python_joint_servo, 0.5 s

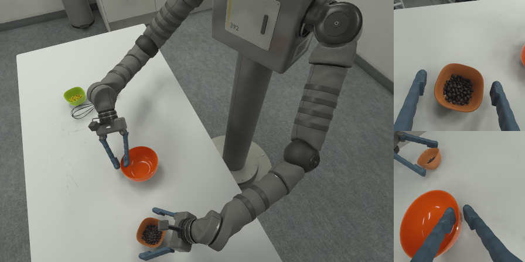R joints 29 28 -30 87 -132 71 -45, 621 -113 52, 36 65 -66, 75 -63 -21, 16. L joints 38 20 -27 62 -128 70 -76, 708 138 34, 40 -65 -64, -85 -52 0, 124. Camera 773 393 883, -43 -40 -81, -67 74 0
right.servo_j([0.498, 0.491, -0.530, 1.515, -2.304, 1.242, -0.788])
right.gripper.move(0.016)
left.servo_j([0.669, 0.350, -0.463, 1.081, -2.241, 1.225, -1.328])
left.gripper.move(0.124)

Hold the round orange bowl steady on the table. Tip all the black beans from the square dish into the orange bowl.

right.servo_j([0.500, 0.490, -0.531, 1.511, -2.303, 1.241, -0.791])
right.gripper.move(0.000)
left.servo_j([0.671, 0.348, -0.464, 1.076, -2.240, 1.223, -1.330])
left.gripper.move(0.078)
